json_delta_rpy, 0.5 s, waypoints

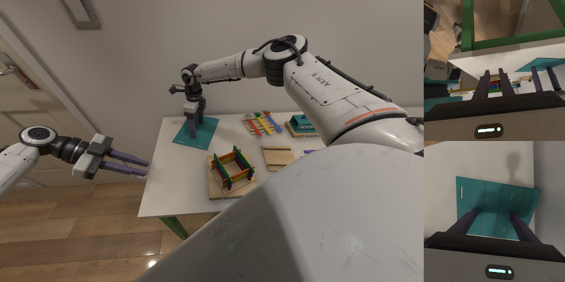R 590 -281 15, 0 0 -100, 62 -79 0, 97. L 480 1 61, -41 -67 -62, 86 -52 0, 26. Base. Head -35 48. Camera 133 -45 489, 55 -39 -74, -58 -82 0

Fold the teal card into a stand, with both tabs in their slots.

{"right": {"position": {"x": -22.8, "y": 36.4, "z": -9.8}, "rotation": {"roll": 0.0, "pitch": 0.1, "yaw": 0.0}, "grip": 0.76}, "left": {"position": {"x": 0.7, "y": -0.4, "z": -1.0}, "rotation": {"roll": 0.0, "pitch": 0.1, "yaw": 0.0}}, "base": {"forward": -0.1, "left": 0.0, "turn_left": 0.0}}
